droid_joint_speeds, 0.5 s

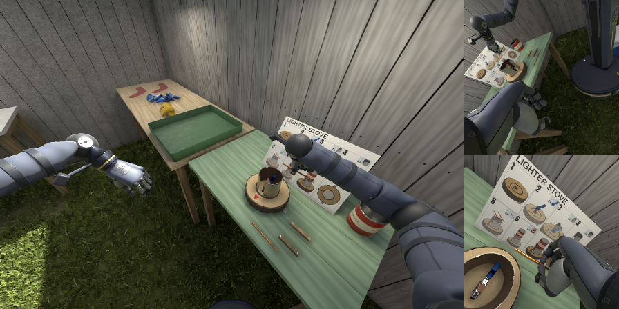R joints 53 47 -52 110 31 -114 95, 538 -310 180, 0 0 -100, 54 -84 0, 0, tips 18 38 106, 19 54 108, 6 45 62, -10 43 56, -22 42 51. L joints 89 62 -98 88 125 -75 -85, 490 298 178, 1 3 -100, 23 97 3, 23, tips 15 -28 124, 21 -66 125, 4 -66 125, -12 -67 122, -27 -69 110. Torso joints 751. Base. Camera 134 -8 650, 75 -7 -65, -9 -100 0

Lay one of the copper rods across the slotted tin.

[0.14, -0.46, -0.14, -0.44, -0.19, 0.01, 0.01, 1.00, 0.000, 0.000, 0.000, 0.000, 0.000, 0.000, 0.000, 0.000, 0.000, 0.000, 0.000, 0.000, 0.000, 0.000, 0.000, 0.00, 0.00, 0.00, 0.01, 0.00, 0.00, 0.01, 0.75, 0.000, 0.000, 0.000, 0.000, 0.000, 0.000, 0.000, 0.000, 0.000, 0.000, 0.000, 0.000, 0.000, 0.000, 0.000, 0.000, 0.000, 0.000, 0.000]
